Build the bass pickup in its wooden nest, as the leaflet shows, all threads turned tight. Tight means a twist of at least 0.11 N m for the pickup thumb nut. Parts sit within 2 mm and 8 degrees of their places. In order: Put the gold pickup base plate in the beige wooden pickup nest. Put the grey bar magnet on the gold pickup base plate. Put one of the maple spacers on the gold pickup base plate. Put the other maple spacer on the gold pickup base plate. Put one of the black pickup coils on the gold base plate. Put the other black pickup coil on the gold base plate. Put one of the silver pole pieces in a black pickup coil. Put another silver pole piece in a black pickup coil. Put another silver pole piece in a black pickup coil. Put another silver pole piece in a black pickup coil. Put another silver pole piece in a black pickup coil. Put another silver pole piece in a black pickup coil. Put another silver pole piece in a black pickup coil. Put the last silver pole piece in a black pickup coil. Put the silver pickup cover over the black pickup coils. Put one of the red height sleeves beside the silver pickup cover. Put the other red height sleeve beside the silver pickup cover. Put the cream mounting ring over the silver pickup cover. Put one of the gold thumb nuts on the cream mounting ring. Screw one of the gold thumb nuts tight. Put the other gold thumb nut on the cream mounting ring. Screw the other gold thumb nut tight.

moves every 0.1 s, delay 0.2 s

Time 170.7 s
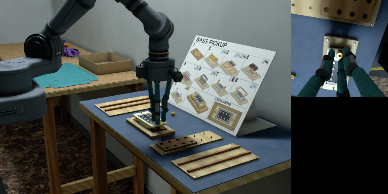C518 R507611532500600501484501401021e459504545

R500500500500444500500e500499500
R500500500500441500500
R500500500500442499500
R500500500500442499500
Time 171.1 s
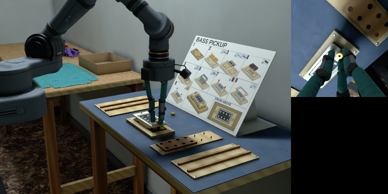C518 R507611532500600500537501407021e460504545

R500500500500441500500
R500500500500441500500
R500500500500441500500
R500500500500442500500
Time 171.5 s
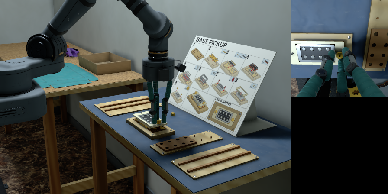C518 R506611532500600500598500481021e460502545

R500500500500442500500
R500500500500441500500
R500500500500441500500
R500500500501442501500
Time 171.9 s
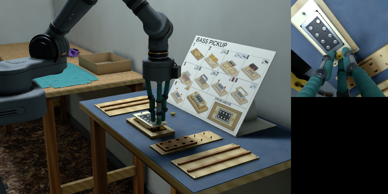C518 R507611532500600500577499564021e461501543

R500500500501442500500e501500498
R500501500500442500500
R499500501500441500500
R500500500500442500500
